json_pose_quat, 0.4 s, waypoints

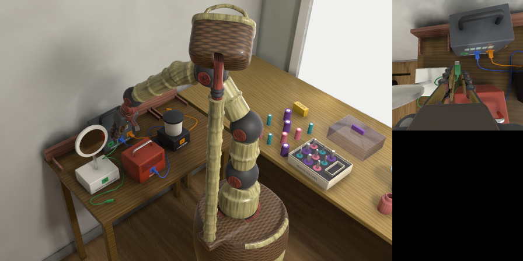R 581 247 942, 37 18 -91, 12 -98 -14, 16. Base. Camera -783 827 2221, 61 -45 -65, -58 -81 2
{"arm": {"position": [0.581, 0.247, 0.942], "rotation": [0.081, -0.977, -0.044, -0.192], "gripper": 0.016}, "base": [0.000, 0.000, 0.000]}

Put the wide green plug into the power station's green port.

{"arm": {"position": [0.603, 0.235, 0.858], "rotation": [0.018, -0.997, -0.071, -0.038], "gripper": 0.009}}
